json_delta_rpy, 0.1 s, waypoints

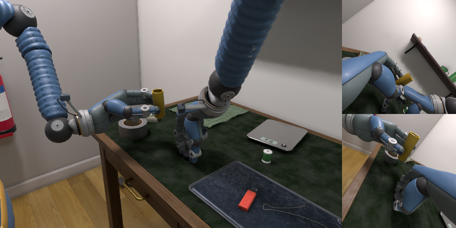R 688 -155 26, 0 0 -100, 50 87 0, 36, tips 26 41 198, 42 103 200, 11 104 200, -18 65 107. L 652 -32 171, 51 -86 2, -86 -50 -12, 30, tips 27 -46 198, 42 -101 200, 11 -101 199, -19 -69 90. Camera 94 -585 482, 69 60 -40, 65 -76 0

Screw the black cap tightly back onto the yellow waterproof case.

{"right": {"position": {"x": -0.2, "y": -0.2, "z": -0.2}, "rotation": {"roll": 0.1, "pitch": -0.1, "yaw": -0.2}, "grip": 0.11, "thumb": {"thumb_x": 3.0, "thumb_y": 31.6, "thumb_z": -8.7}, "index": {"index_x": -2.0, "index_y": -12.6, "index_z": -4.4}, "middle": {"middle_x": 0.0, "middle_y": -12.0, "middle_z": -5.4}, "ring": {"ring_x": 0.0, "ring_y": 0.0, "ring_z": -5.7}}, "left": {"position": {"x": 0.0, "y": 0.2, "z": 0.1}, "rotation": {"roll": -0.1, "pitch": 0.1, "yaw": 0.0}, "grip": 0.10, "thumb": {"thumb_x": 4.7, "thumb_y": -30.1, "thumb_z": -9.0}, "index": {"index_x": -2.2, "index_y": 17.8, "index_z": -5.8}, "middle": {"middle_x": -0.6, "middle_y": 11.9, "middle_z": -4.4}, "ring": {"ring_x": 0.5, "ring_y": 0.4, "ring_z": 0.0}}}
